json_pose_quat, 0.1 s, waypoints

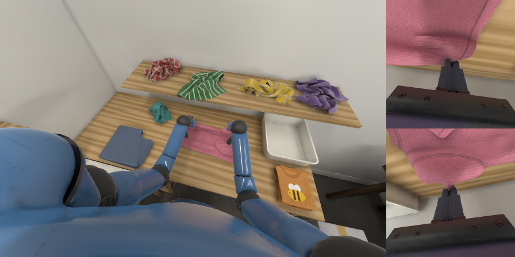R 636 -120 918, 59 -6 -81, 10 100 0, 4. L 666 168 847, 61 -6 -79, 10 99 0, 4. Base. Camera 100 17 1610, 56 14 -82, 24 -97 0
{"right": {"position": [0.636, -0.120, 0.918], "rotation": [0.311, 0.047, 0.949, -0.016], "gripper": 0.004}, "left": {"position": [0.666, 0.168, 0.847], "rotation": [0.321, 0.049, 0.946, -0.018], "gripper": 0.004}, "base": [0.000, 0.000, 0.000]}

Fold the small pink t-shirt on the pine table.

{"right": {"position": [0.601, -0.116, 0.909], "rotation": [0.292, 0.046, 0.955, -0.017], "gripper": 0.006}, "left": {"position": [0.652, 0.169, 0.844], "rotation": [0.318, 0.048, 0.947, -0.017], "gripper": 0.000}, "base": [-0.001, -0.001, -0.001]}
